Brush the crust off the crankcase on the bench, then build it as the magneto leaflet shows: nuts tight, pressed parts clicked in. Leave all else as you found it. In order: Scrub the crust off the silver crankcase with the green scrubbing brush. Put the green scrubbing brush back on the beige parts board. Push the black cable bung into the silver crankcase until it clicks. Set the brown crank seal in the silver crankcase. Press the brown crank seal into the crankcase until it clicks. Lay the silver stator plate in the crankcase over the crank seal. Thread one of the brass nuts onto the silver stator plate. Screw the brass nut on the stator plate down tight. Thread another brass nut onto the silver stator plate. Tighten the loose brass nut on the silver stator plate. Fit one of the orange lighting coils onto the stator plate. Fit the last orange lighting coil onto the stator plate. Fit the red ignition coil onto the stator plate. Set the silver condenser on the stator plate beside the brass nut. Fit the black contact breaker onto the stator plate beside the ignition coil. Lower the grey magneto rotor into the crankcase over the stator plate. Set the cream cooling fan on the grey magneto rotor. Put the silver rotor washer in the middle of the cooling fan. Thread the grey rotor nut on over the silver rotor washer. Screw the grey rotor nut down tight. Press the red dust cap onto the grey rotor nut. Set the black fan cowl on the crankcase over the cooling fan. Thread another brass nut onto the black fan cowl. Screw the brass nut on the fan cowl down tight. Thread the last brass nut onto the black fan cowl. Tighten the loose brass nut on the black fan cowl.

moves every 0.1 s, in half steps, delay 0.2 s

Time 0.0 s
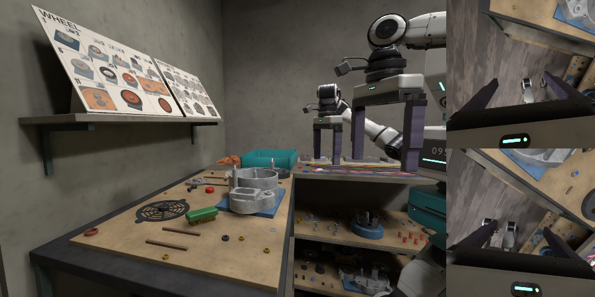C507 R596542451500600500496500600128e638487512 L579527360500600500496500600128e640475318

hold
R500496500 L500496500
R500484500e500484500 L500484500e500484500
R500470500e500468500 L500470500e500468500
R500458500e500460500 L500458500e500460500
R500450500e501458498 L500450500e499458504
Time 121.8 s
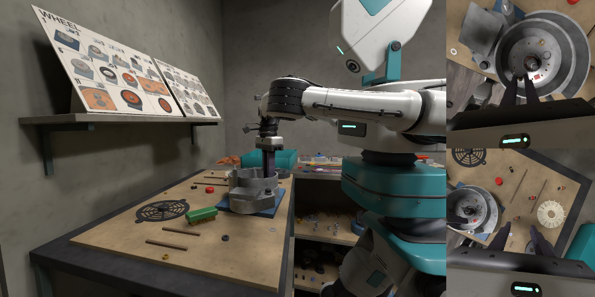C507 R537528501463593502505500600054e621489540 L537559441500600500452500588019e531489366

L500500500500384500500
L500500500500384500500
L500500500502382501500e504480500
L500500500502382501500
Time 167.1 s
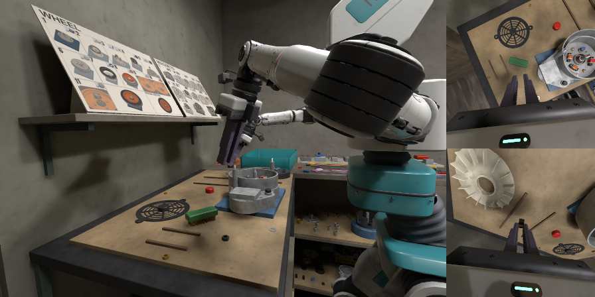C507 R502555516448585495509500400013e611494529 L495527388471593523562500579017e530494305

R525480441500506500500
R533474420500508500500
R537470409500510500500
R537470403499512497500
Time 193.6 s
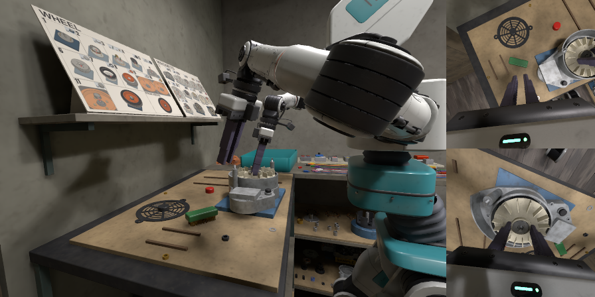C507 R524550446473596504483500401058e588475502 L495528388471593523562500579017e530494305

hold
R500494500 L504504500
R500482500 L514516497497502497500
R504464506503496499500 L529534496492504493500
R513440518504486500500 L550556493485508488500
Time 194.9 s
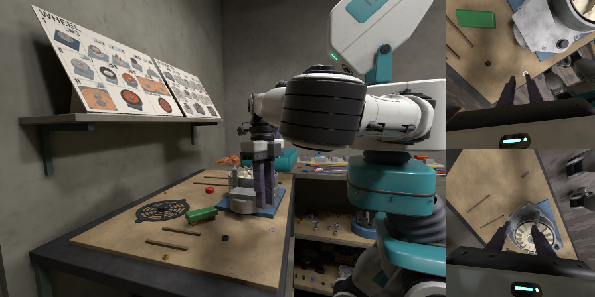C507 R541531472470595507562525426060e612472523 L525561383505600492576502565028e523499314

R546490571533410491500e572514536 L509526499
R547490574535412492500 L502510501
R547488574535412492500
R548488576533410491500 L498500499
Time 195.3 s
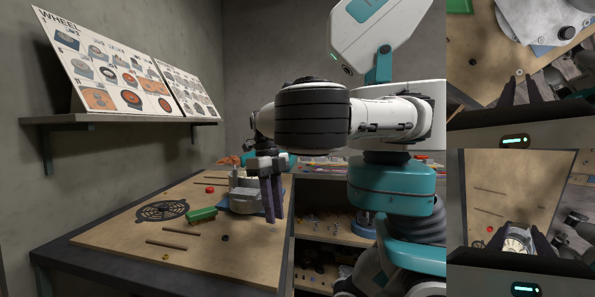C507 R551529489468594510594533489060e629477531 L528568382509599489577500564028e522501315

R547488578534410489500
R551488579536412490500e580524514
R552488582535418492500e585522507
R553488585531426491500
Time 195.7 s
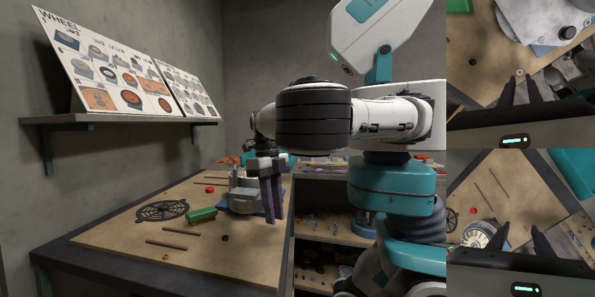C507 R564526508466593512574519565060e647483536 L528568382509599489577500564028e522501314

R549490579527438491500
R540496563520454493500
R530506546513472494500
R514516525507486498500
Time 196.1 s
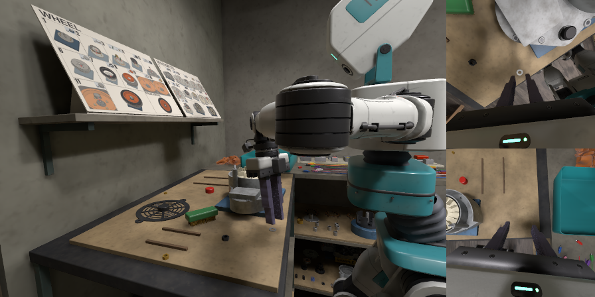C507 R573524523465593514544503590060e663489536 L528568382509599489577500564028e522501314

R503518508
hold
R500502500
hold
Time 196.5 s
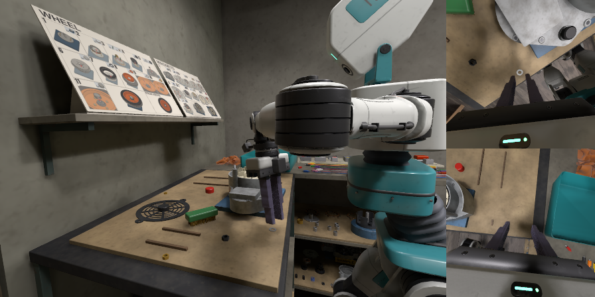C507 R575527526465593514538500593060e666492535 L528568382509599489577500564028e522501315

hold
L500514500
L500528500
L500532500
L500528500
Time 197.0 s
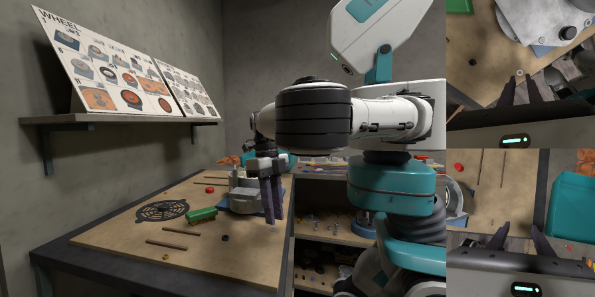C507 R575527526465593514538500592060e666492535 L528570382509599489577500564028e522502315

L500518500
hold
hold
L500504500500500500497
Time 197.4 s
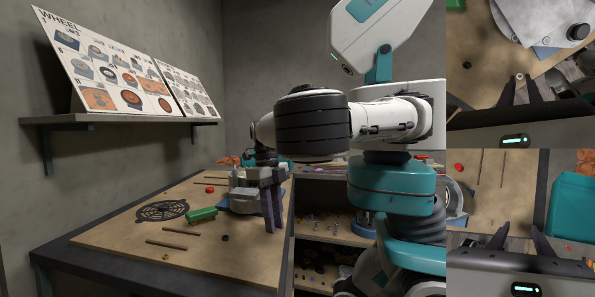C507 R575527526465593514538500592060e666492535 L528575382509599489577500564028e522504315

hold
hold
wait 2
L498504499500500500497
hold
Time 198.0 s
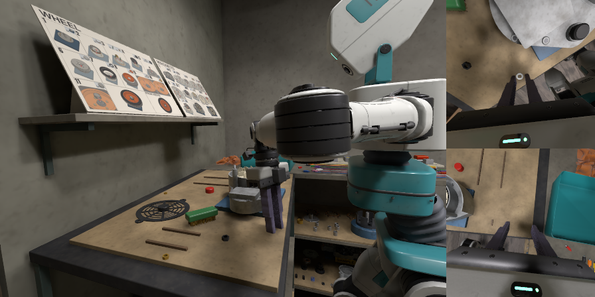C507 R576527526465593514538500592060e666492535 L528575383509599489577500564025e522504315

L498504499498500499497
hold
L500504500500500500497
L501504498
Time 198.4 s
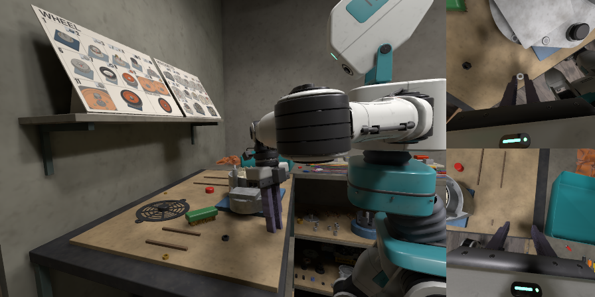C507 R576527526465593514538500592060e666492535 L528575383509599489577500563019e522504315

L501504498500500500497
L501496498
L501480498
L500452504
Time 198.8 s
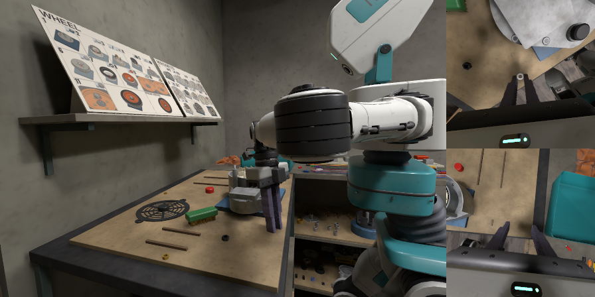C507 R575527526465593514538500592060e666492535 L528574382509599489577500563018e522504315

L500428511
L498416523
L497416542
L498428561498502499500e467462571
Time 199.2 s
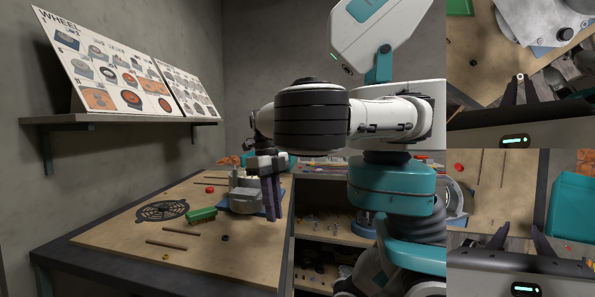C507 R575527526465593514538500592060e666492535 L528563384508599490577500563018e520499317

L498444578498504499500
L499456587500504500500
L498466594e477472594
L497472593500502500500e488456594
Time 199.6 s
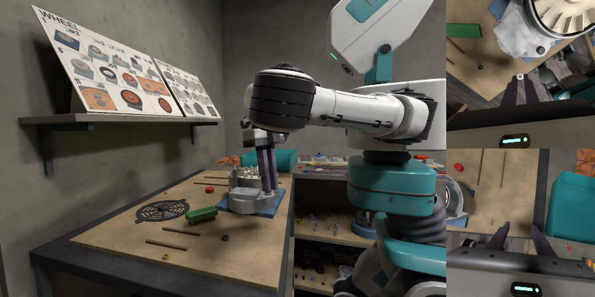C507 R575527526465593514538500592060e666492535 L527547401508599489579500562018e513492335

L496472595500504500500e495458592
L498472595502504501500e500470590
L496472595502504501500e506476590
L497474593e515464583
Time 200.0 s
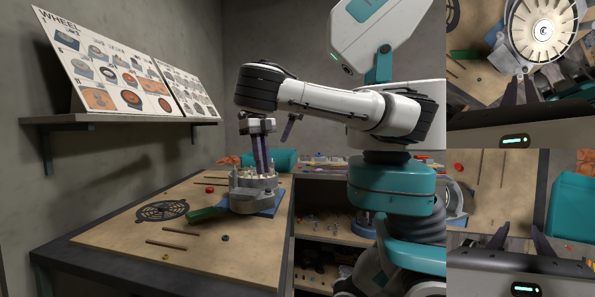C507 R575527526465593514538500592060e666492535 L527540422509599488580500560018e512484357

L497476587502502501500e521466581
L496490571e516486564
L498516551e509506544
L497530529
